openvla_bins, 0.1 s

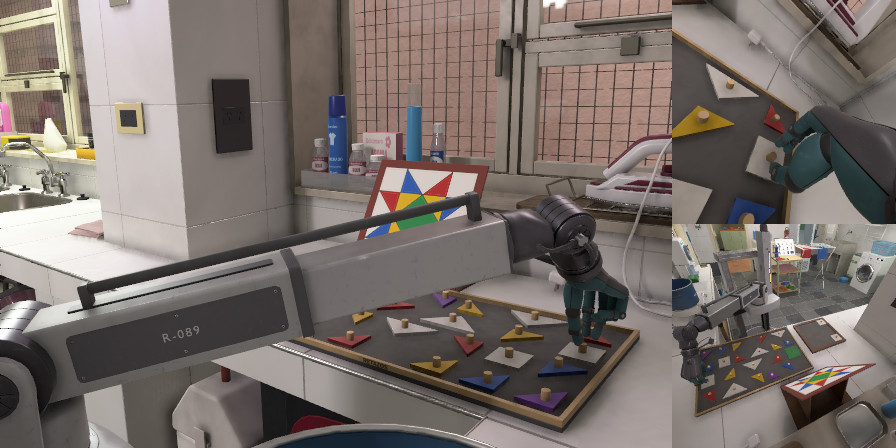R 403 177 976, 2 98 21, 78 -15 61, 22, tips 15 29 122, 23 66 123, 6 66 123, -8 31 78, -18 32 70. Base. Camera 1307, -3 -98 -21

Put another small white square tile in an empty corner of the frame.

127 128 128 128 128 128 62 128 128 128 128 128 128 128 128 128 128 128 128 128 128 128 128 128 128
